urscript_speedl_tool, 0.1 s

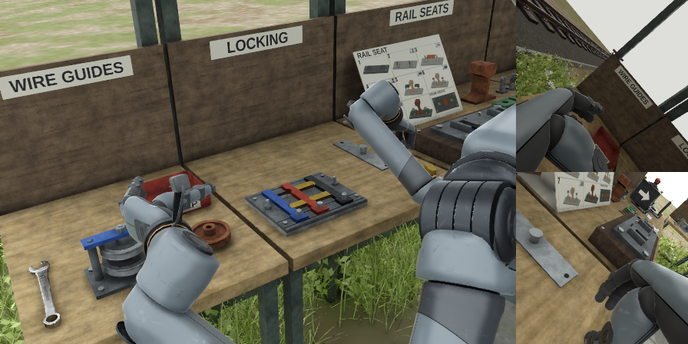R 338 577 1219, -2 100 0, 75 2 66, 40, tips 17 19 123, 26 75 124, 6 75 124, -13 40 66. L -153 356 669, 29 10 95, 96 -10 -28, 96, tips 17 13 122, 29 -106 123, 6 -107 125, -18 -107 121. Base. Camera 663, -2 44 90, 100 6 0

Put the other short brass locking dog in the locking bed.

speedl(in_tool([-0.028, 0.295, -0.001, 0.00, 0.02, 1.42]), a=5) # right
rq_move(151) # right
set_thumb([0.000, 0.000, 0.000]) # right
set_index([0.000, 0.000, 0.000]) # right
set_middle([0.000, 0.000, 0.000]) # right
set_ring([0.000, 0.000, 0.000]) # right
speedl(in_tool([0.000, 0.000, 0.000, 0.00, 0.00, 0.00]), a=5) # left
rq_move(0) # left
set_thumb([0.000, 0.000, 0.000]) # left
set_index([0.000, 0.000, 0.000]) # left
set_middle([0.000, 0.000, 0.000]) # left
set_ring([0.000, 0.000, 0.000]) # left
set_base([0.000, 0.000, 0.00])
